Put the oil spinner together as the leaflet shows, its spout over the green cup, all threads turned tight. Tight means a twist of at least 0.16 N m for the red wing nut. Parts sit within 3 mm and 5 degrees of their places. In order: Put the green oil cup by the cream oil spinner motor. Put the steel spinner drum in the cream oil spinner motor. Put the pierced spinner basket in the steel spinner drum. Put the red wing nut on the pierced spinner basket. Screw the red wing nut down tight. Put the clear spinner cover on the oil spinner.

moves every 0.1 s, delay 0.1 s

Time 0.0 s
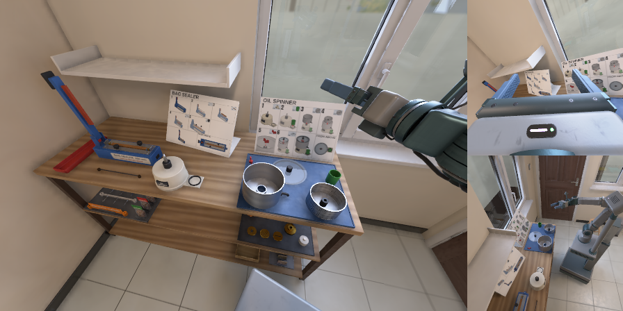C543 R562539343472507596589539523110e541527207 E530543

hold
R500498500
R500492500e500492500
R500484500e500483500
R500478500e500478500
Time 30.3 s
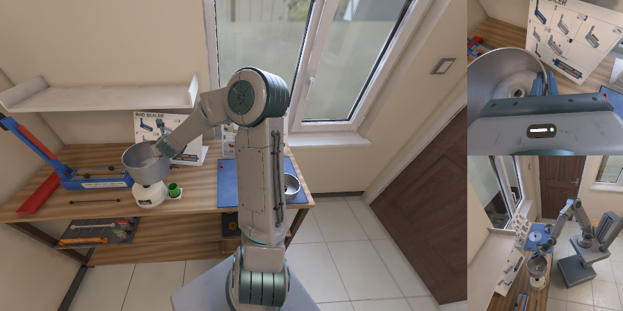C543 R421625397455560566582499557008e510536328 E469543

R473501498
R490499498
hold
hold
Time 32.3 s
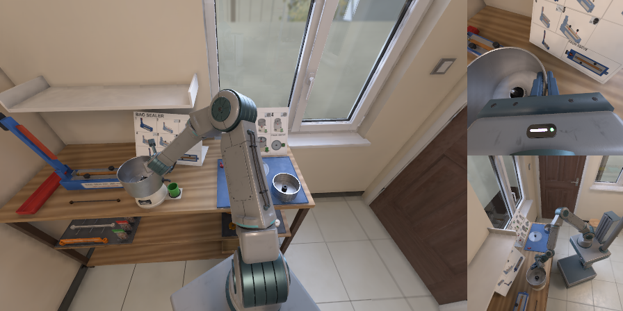C543 R409649397455562564582501557008e500554347 E469543

R500506499
hold
R500502499499500501500
hold
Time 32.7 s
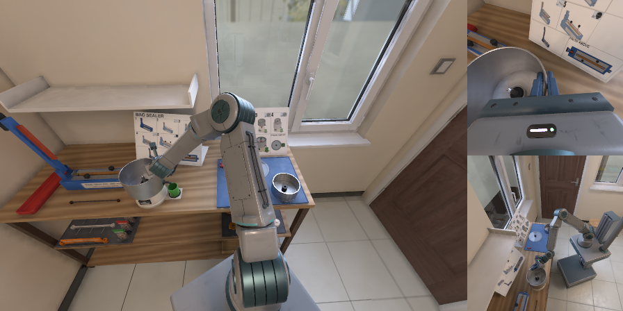C543 R409652397455562564582501557008e500557349 E469543

hold
R500503499500500500520
hold
R499501500
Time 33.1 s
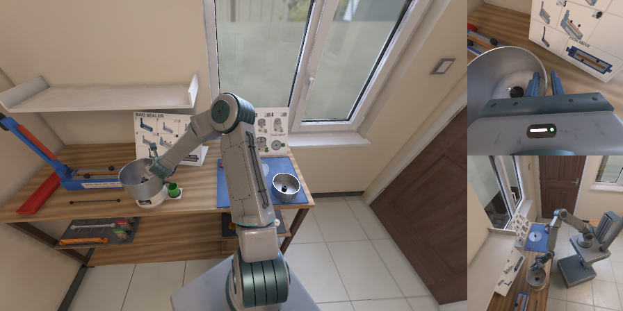C543 R409652396455561565582501557028e500557349 E469543

hold
R500497500
R502482498
R505467496
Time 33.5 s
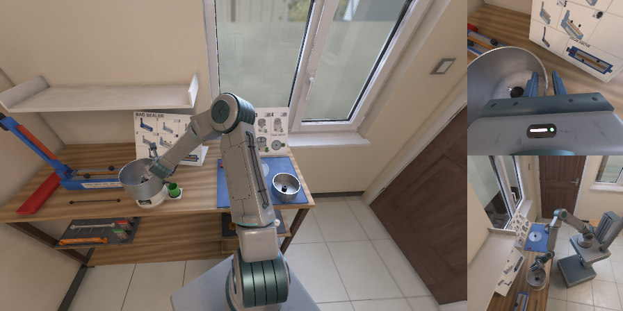C543 R409651396455562564582501557028e500557349 E469543

R512464496
R520473497
R531486499
R540495500
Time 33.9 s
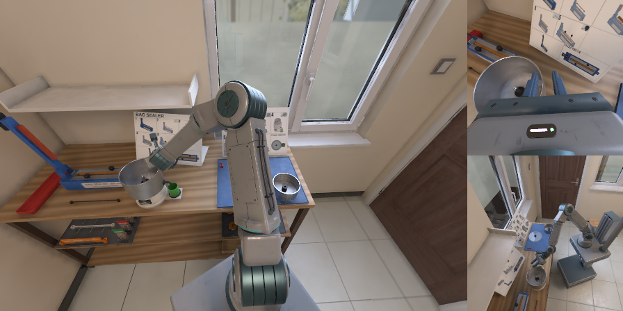C543 R415638395454561564582501557028e505546340 E469543

R545499501
R546500500
R546501500
R545501500
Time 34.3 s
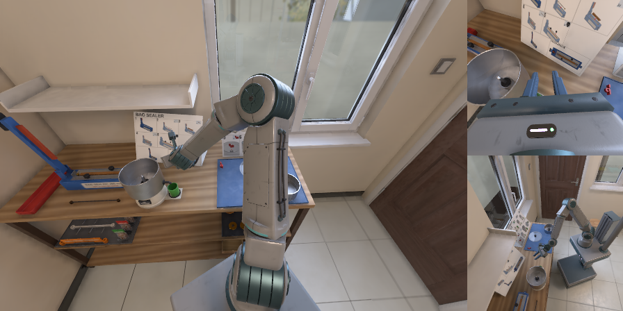C543 R434638395454561564582501557028e518541335 E469543

R545500501
R542500501
R527500501
R510500500
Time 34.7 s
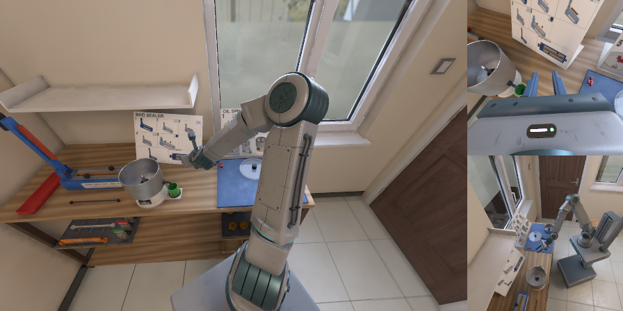C543 R451638395454561564582501557028e532539330 E469543

hold
hold
R524507500498505499503
R546514499495510498505
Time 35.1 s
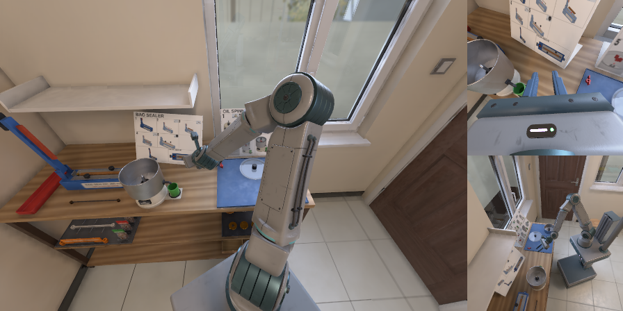C543 R453638395455562564582501557028e534539329 E469543

R557516497494512499500
R557516497494512499500
R557517497494513498500
R556517497493513498505
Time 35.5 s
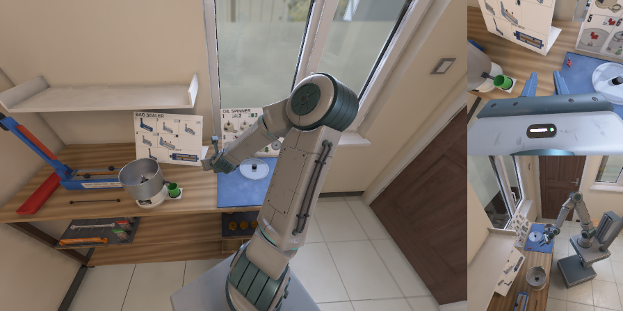C543 R477645394467568566591504541033e541538324 E469543

R556517497493512498500
R557516497494512499500
R557516497494512499500
R556516496494512498505
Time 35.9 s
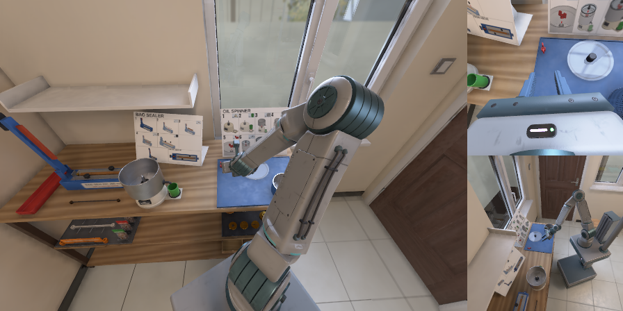C543 R500652392480574564597505524038e548537318 E469543

R556516497494512498500
R556516496494512498500
R557516496493512498500
R556516496493512498504
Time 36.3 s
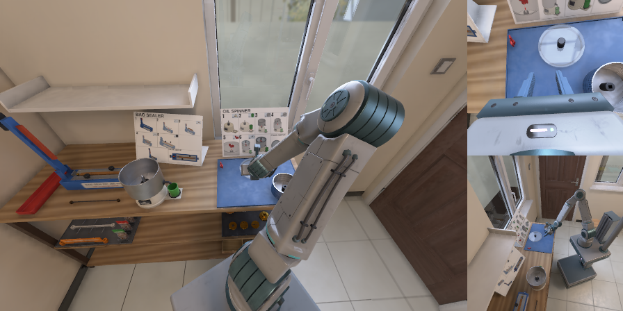C543 R524659391493580559600504507043e554538315 E469543

R556516496494513498500
R556516495494513499500
R556516496494512499500
R554515496494512498503
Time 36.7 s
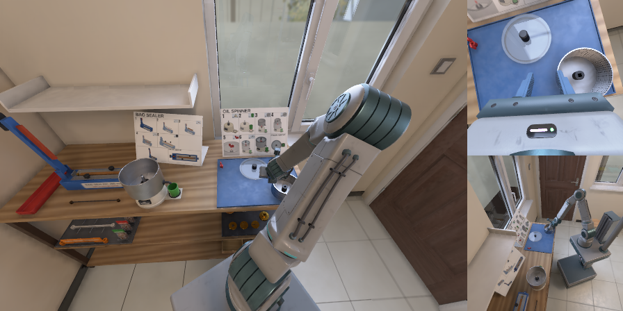C543 R548665389504585552599503488047e557539315 E469543

R549514496494511499500
R541511497495509500500
R525507498497505500500
hold
